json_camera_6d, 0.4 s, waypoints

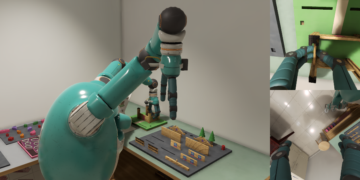R 100 42 792, 0 96 28, -1 -28 96, 126, tips 0 -75 146, 12 74 147, -12 74 147. L 135 186 1960, 5 97 22, -64 -14 75, 4, tips 0 10 146, 12 -10 147, -12 -10 147. Base. Camera 789, 0 -96 -28
{"right": {"position": [0.100, 0.042, 0.792], "rotation": [-1.000, 0.006, -0.007, -0.008, -0.284, 0.959], "gripper": 0.126, "thumb": [0.000, -0.075, 0.146], "index": [0.012, 0.074, 0.147], "middle": [-0.012, 0.074, 0.147]}, "left": {"position": [0.135, 0.186, 1.960], "rotation": [-0.765, 0.182, -0.618, -0.642, -0.139, 0.754], "gripper": 0.004, "thumb": [0.000, 0.010, 0.146], "index": [0.012, -0.010, 0.147], "middle": [-0.012, -0.010, 0.147]}, "base": [0.000, 0.000, 0.000]}

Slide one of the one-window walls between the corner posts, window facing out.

{"right": {"position": [0.100, 0.042, 0.793], "rotation": [-1.000, 0.006, -0.007, -0.008, -0.284, 0.959], "gripper": 0.126, "thumb": [0.000, -0.075, 0.146], "index": [0.012, 0.074, 0.147], "middle": [-0.012, 0.074, 0.147]}, "left": {"position": [0.136, 0.186, 1.961], "rotation": [-0.765, 0.182, -0.618, -0.642, -0.139, 0.754], "gripper": 0.029, "thumb": [0.000, 0.024, 0.146], "index": [0.012, -0.023, 0.146], "middle": [-0.012, -0.023, 0.146]}, "base": [0.000, 0.000, 0.000]}
